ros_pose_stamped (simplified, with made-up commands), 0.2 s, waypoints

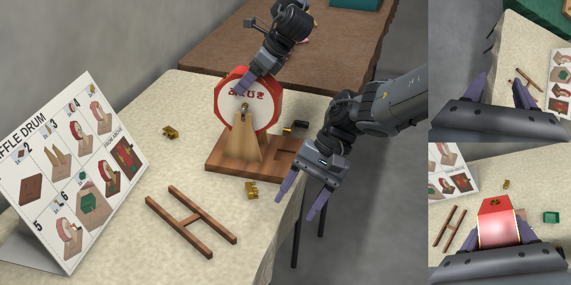R 376 -59 224, 57 -11 -82, -25 -97 -5, 62. L 272 359 174, 44 21 -87, 87 -34 35, 58. Base. Camera 391 1131 814, 4 -84 -54, -100 -5 0
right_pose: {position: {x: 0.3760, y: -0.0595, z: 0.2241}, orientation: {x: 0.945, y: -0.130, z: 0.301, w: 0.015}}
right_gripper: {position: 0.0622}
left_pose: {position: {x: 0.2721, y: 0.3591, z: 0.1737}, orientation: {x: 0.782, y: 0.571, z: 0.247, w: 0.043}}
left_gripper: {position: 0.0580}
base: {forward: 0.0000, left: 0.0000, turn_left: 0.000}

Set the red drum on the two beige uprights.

right_pose: {position: {x: 0.3757, y: -0.0605, z: 0.2190}, orientation: {x: 0.945, y: -0.130, z: 0.301, w: 0.015}}
right_gripper: {position: 0.0523}
left_pose: {position: {x: 0.2723, y: 0.3590, z: 0.1737}, orientation: {x: 0.782, y: 0.571, z: 0.247, w: 0.043}}
